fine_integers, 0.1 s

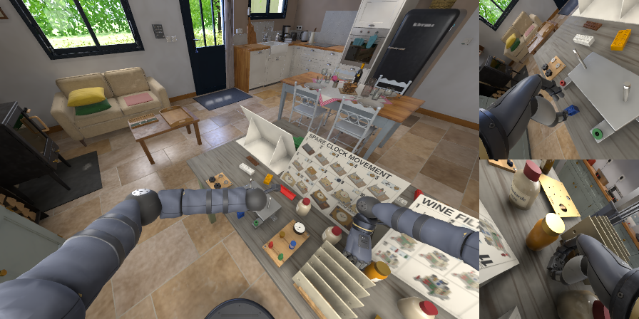R 319 -420 21, 0 6 -100, -96 29 2, 28, tips 15 25 125, 24 69 126, 7 69 126, -10 40 66, -22 39 59. L 506 -11 92, 0 0 -100, -88 -47 0, 29, tips 15 -25 124, 24 -69 126, 6 -69 125, -10 -40 66, -21 -39 60. Base. Head 0 43. Camera 133 0 710, 73 0 -68, 0 -100 0
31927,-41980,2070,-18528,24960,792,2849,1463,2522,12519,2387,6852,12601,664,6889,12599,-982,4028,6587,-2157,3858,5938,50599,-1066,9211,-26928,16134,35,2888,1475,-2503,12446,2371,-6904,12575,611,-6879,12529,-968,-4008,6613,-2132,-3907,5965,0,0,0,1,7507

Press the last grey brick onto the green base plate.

31966,-42006,2035,-18528,24959,773,1215,1713,4672,11812,2235,5969,12290,564,6003,12189,-982,4028,6387,-2057,3958,5738,50615,-1081,9196,-26927,16133,40,2909,1480,-2477,12499,2367,-6900,12576,609,-6895,12535,-969,-4008,6619,-2112,-3909,5974,0,0,3,21,7506
